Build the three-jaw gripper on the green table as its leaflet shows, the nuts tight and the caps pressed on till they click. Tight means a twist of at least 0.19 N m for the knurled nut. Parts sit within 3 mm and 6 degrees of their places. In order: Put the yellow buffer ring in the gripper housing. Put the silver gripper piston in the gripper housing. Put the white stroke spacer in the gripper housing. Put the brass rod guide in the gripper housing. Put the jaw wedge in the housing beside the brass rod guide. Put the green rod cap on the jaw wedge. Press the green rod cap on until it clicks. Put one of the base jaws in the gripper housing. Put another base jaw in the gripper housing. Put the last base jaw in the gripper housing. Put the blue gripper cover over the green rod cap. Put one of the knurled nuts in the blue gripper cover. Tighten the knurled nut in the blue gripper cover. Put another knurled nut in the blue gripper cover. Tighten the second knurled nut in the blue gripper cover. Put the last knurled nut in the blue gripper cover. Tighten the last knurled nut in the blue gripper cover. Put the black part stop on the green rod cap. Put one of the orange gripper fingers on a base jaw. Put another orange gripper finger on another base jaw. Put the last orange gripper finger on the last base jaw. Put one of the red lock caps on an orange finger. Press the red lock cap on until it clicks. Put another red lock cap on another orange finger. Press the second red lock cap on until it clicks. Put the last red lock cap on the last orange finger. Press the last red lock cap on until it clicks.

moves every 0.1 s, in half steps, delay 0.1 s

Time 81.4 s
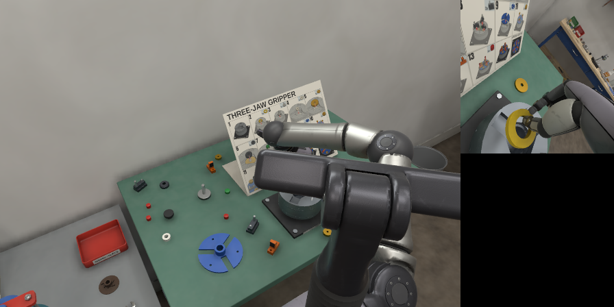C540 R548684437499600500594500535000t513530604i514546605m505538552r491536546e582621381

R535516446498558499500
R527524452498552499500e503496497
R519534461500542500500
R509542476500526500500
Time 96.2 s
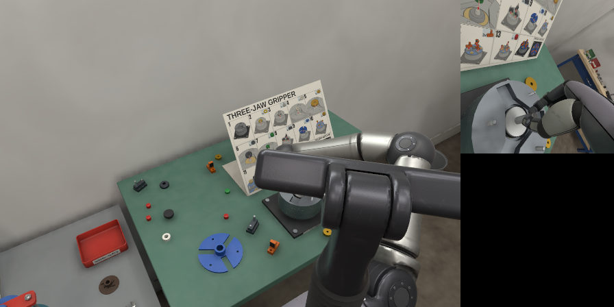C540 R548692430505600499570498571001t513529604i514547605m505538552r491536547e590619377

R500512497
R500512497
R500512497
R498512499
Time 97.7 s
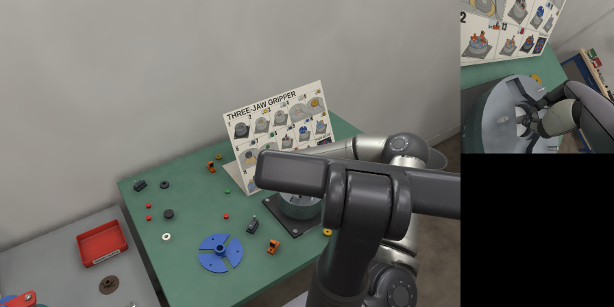C540 R548698430505600499570498571002t513528604i513548606m505538552r491536547e588620379

Rt500496500i499503500
R500498497t500494500i499508500m500500501r500499501
Rt500494500i499508500m500497503r500499504
Rt500496500m500497505r500499504
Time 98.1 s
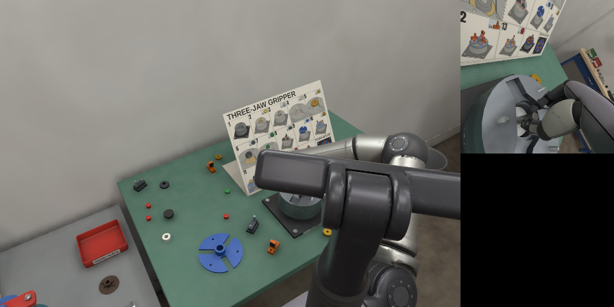C540 R548698430505600499570498571010t513523604i513553605m505538553r491535548e588620379

Ri500503500m500499504r500499505
Rm500500504r500499504
R498496499r500499504
R498492499
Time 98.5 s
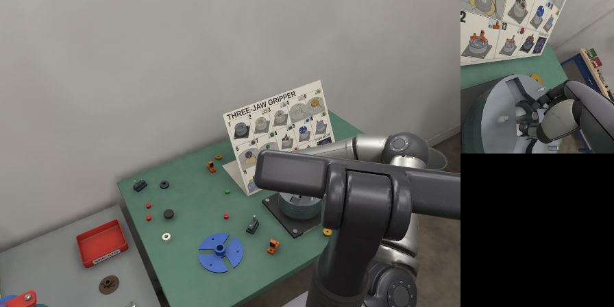C540 R548698430505600499570498571014t513520604i513558605m506536558r492534553e588620379

R498484499502500501500m500500502
R498476499
R500468497500500503500m500500502e516498490
R500460497502500504500
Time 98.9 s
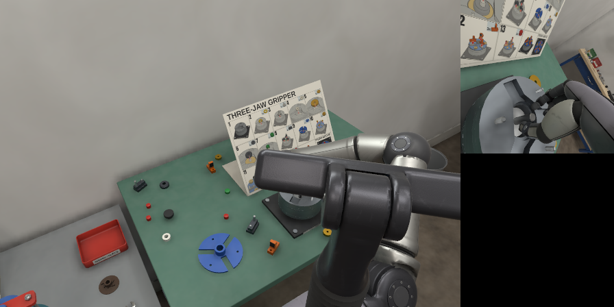C540 R548695430504600499570498571014t513520604i513558605m506535560r492534555e589620378

R500456497503500505500
R500460497503500505500m500501501
R500470497502500504500
R498482499
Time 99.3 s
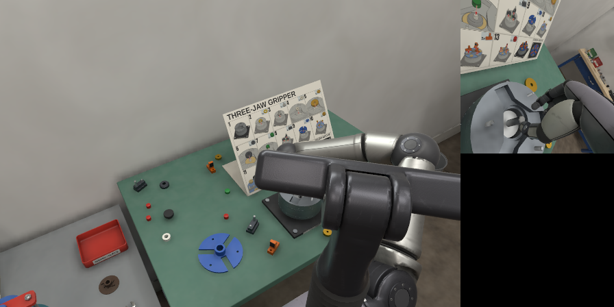C540 R548689430501600500570499571014t513520604i513558605m506536561r492534555e592619375

hold
Rm500500501
hold
hold
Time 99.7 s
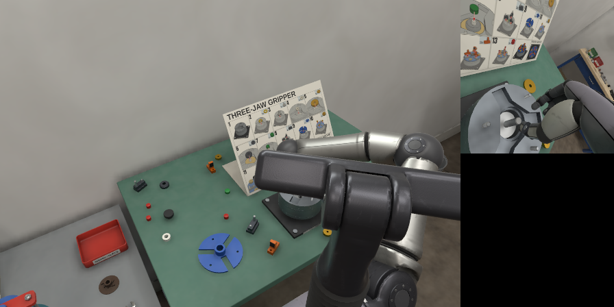C540 R548687430500600500570500571014t513520604i513558605m506536562r492534555e593618375

R480492493499490502500
R458488488499480502500t500496500i500505500
R423490480499462502500t500494500i500507500
R395498472500450500500e461488512
R377508470500440500500e451492519
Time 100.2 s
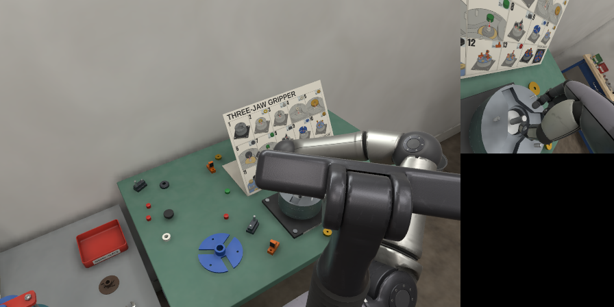C540 R541686428500600500560501580021t513516604i513563605m506536563r492534555e589616376

R371514470500436500500e444494521
R371518473500434500500e441496521
R372518476502434501500e439500519
R372520479500434503500e436504520
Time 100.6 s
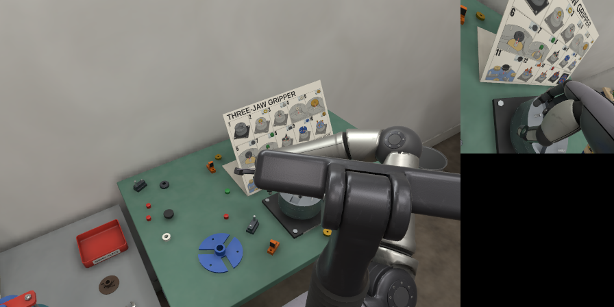C540 R520689423500600500528500596023t513514604i513565605m506536563r492534555e579615379

R374520483500434503500e436510520
R374522483499434502500e436514520
R375524484500434500500e435520518
R375524484502434501500
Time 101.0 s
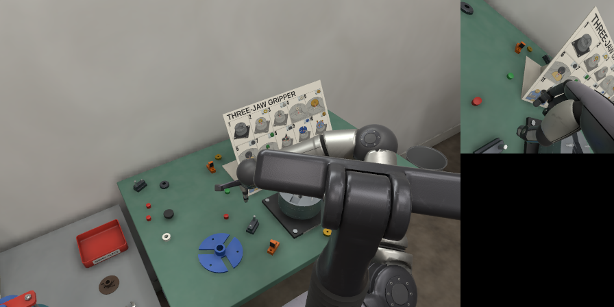C540 R499692420500600499491501600023t513514604i513565605m506536563r492534555e568617382

R375526481502434501500
R375528478500434503500
R374530473500434503500
R374530467500436503500e426542511
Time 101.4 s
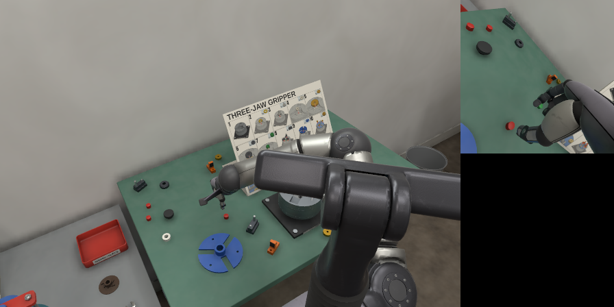C540 R479697417500600499455501589023t513514604i513565605m506536563r492534555e556622384

R373532461502438501500e423550508
R375534455502438501500
R378536452502440501500
R387536455502446501500
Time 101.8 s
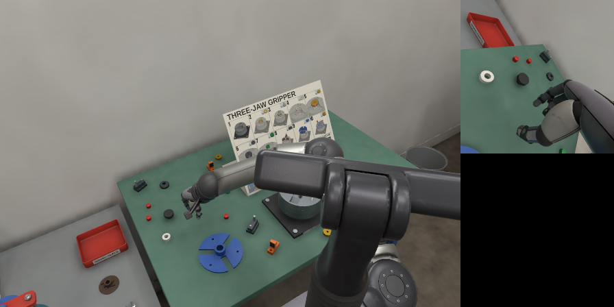C540 R458703411501600499426501567023t513514604i513565605m506536563r492534555e542630385

R400534458499452502500
R423532467499464502500
R447528476500474503500
R470518486502486501500
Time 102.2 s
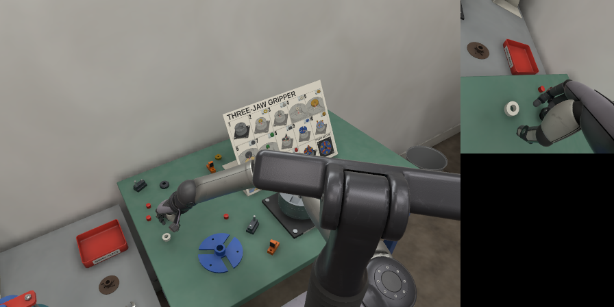C540 R442708404501600499411501546023t513514604i513565605m506536563r492534555e532639383

hold
hold
hold
hold
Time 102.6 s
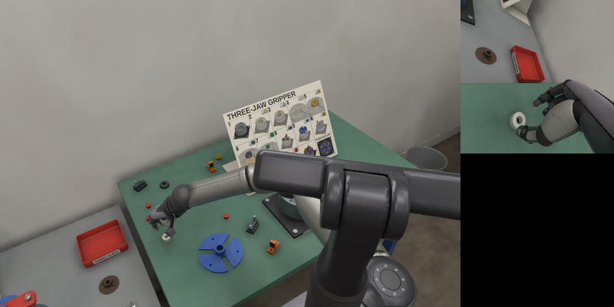C540 R440710403500600499409500542023t513514604i513565605m506536563r492534555e530640383

hold
hold
R501500498
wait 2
R504510498
R504522498502500501500e502514504
R505530497
R503530497
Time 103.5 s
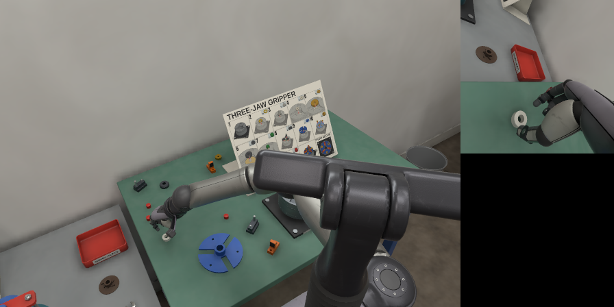C540 R440713403500600500409500542023t513514604i513565605m506536563r492534555e531642383

R501526498
R501522498
R501516498
R500510497
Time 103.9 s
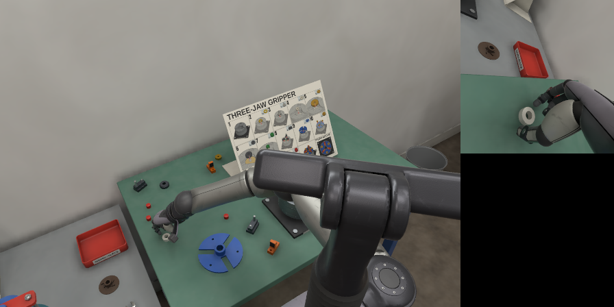C540 R441717403500600500409500542023t513514604i513565605m506536563r492534555e530644383

hold
R500502497
hold
Rt500505500i500496500
Ri500495500
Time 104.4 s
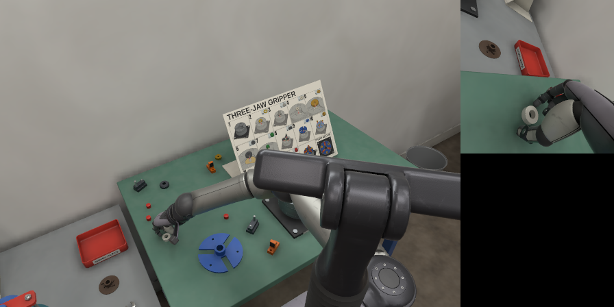C540 R441718403500600500409500542023t513514604i513565605m506536563r492534555e530644383

Rt500505500
Rt500505500i500495500
Ri500495500
Rt500504500i500495500
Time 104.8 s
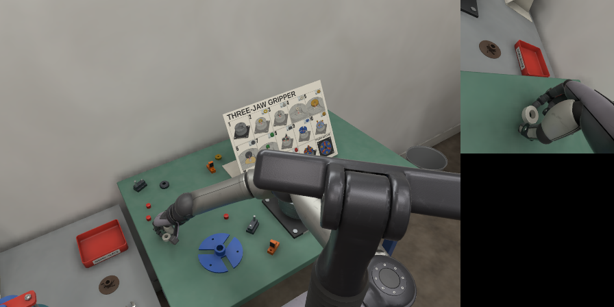C540 R441718403500600500409500542015t513520604i513560605m506536563r492534555e530644383

Rt500504500i500494500
Rt500505500i500494500
Rt500503499i501496499
Rt500507498i501492497m500500498r500500499
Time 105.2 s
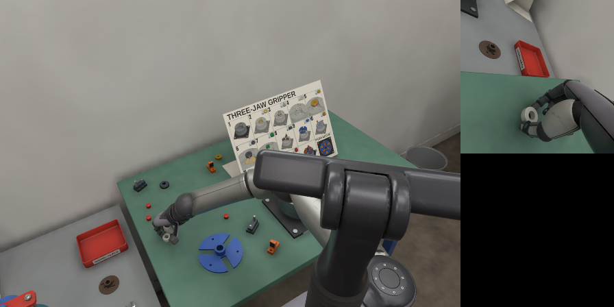C540 R440718403499600500409499542012t513522605i512557606m506536563r492534555e530644383

Rt501511497i502488496m500500497r500500497
hold
Rt501511497m500500497
R498494499m500500497r500500498
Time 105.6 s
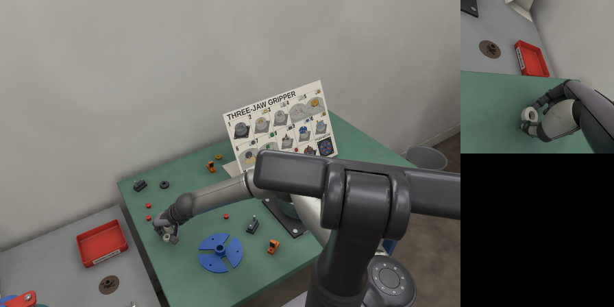C540 R441718403500600500409500542011t513523604i513556605m506536559r492534552e530644383

R498488499r500500498
R498478499m500500497r500500498
R498468499
R501464498m500500497r500501498
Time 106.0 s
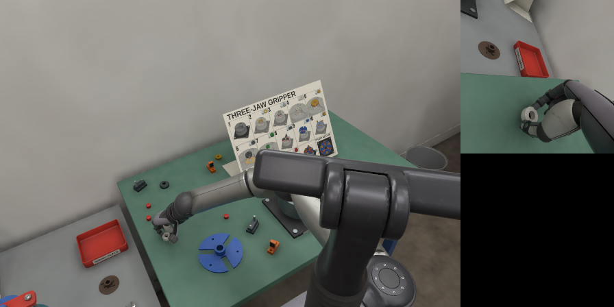C540 R440716403500600500409500542011t513523604i513556605m506536556r492534550e530642383

R501466498
hold
R500488497m500501499r500501498
hold
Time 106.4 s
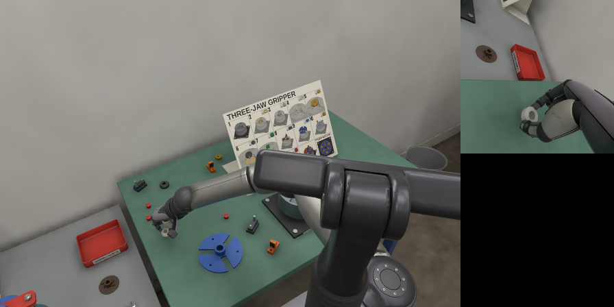C540 R441712403500600500409500542011t513523604i513556605m506537554r492535548e531640383

hold
hold
R517488501500494500500
R538476508500488500500e544492519
R572466516500480500500e582486530
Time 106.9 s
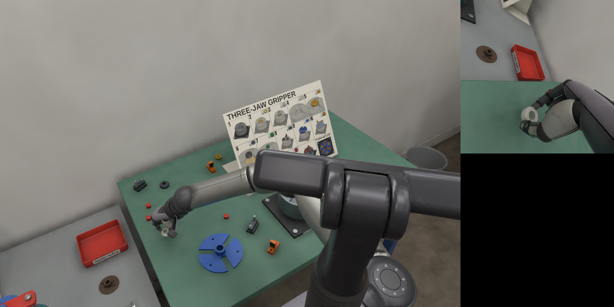C540 R442711403500600500409500541011t513523604i513556605m506537553r491535547e534639384

R600464521500472500500e609490534
R618464524500468500500e626498533
R626466525500466500500
R627466526498466499500
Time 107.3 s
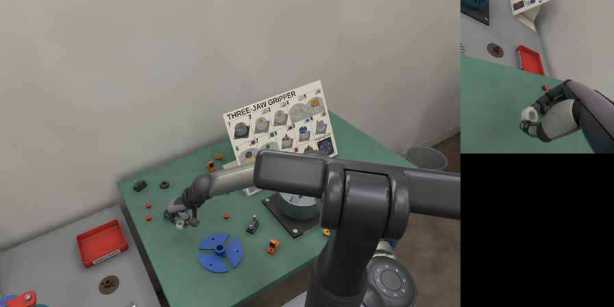C540 R458705407500600500404500526011t513523604i513556605m506537553r491535547e553638390

R629466527498466499500
R627464526498466499500
R627464526500468500500e617520488
R626462527500468500500e605522484
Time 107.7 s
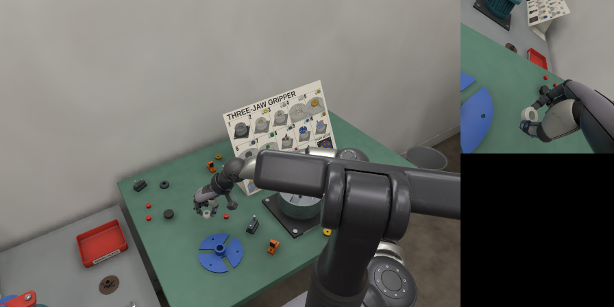C540 R479700412500600500400500508011t513523604i513556605m506537553r491535547e573640390

R626462527500470500500e600522477
R626462527500470497500e586520475
R627462526500470497500e578514472
R627464526498470499500
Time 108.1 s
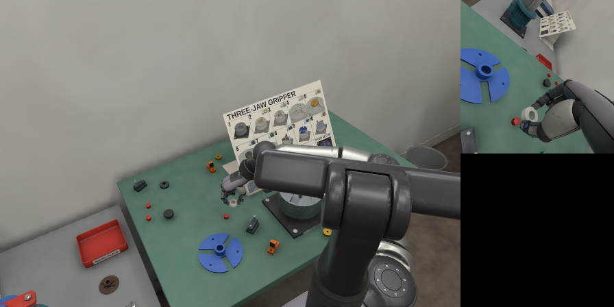C540 R500694417500600500400500491011t513523604i513556605m506537553r491535547e589644386

R627466529498470499500
R627470529500468500500
R629474530498468499500
R629480530498466499500
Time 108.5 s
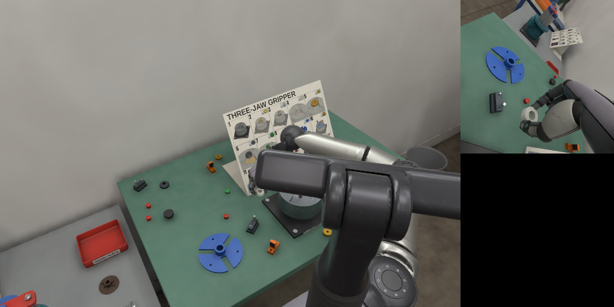C540 R521688422500600501404500474011t513523604i513556605m506537553r491535547e599645381

R627486529498466499500
R619500527500468500500
R603514524500472500500
R569528514500480497500
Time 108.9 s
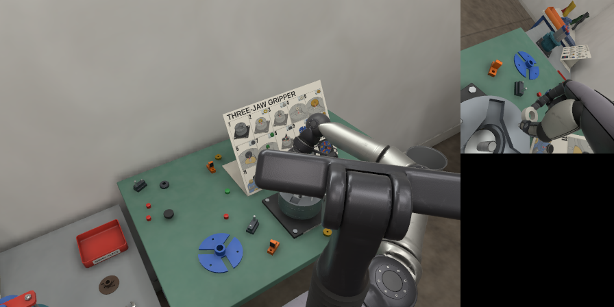C540 R541687427499600500410499456011t513523604i513556605m506537553r491535547e603646379

R538536508500488497500
R514528502
hold
hold
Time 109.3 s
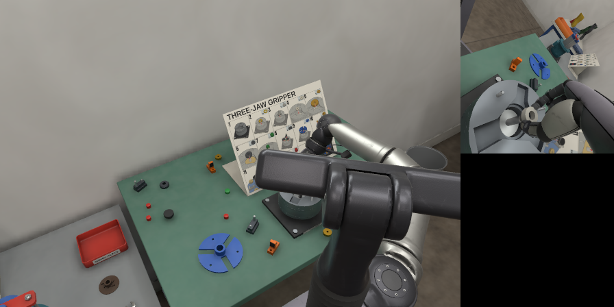C540 R548692429500600500413500450011t513523604i513556605m506537553r491535547e603647379

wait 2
R500500497
R503502497
R504504498
R504506498
